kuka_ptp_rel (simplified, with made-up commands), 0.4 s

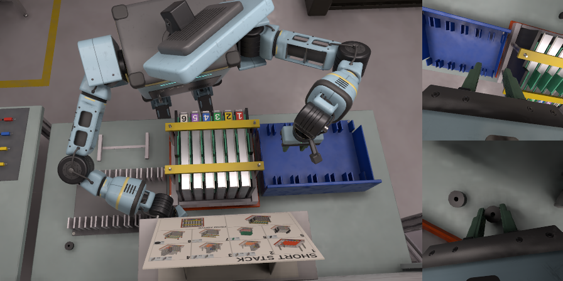R joints 86 35 -87 92 53 -59 38, 570 -145 778, 37 18 -91, 44 -90 0, 29. L joints 131 54 -85 107 106 -105 44, 453 273 1122, 0 0 -100, -22 -98 0, 44. Torso joints 436. Base. Camera 741 -84 2119, -35 10 -93, 26 97 1

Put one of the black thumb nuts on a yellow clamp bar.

R: PTP_REL {A1 3.05, A2 3.42, A3 0.15, A4 6.91, A5 1.65, A6 -3.54, A7 2.19}
R: GRIP(0.3)
L: PTP_REL {A1 0.12, A2 0.00, A3 0.07, A4 -0.03, A5 0.06, A6 -0.09, A7 -0.01}
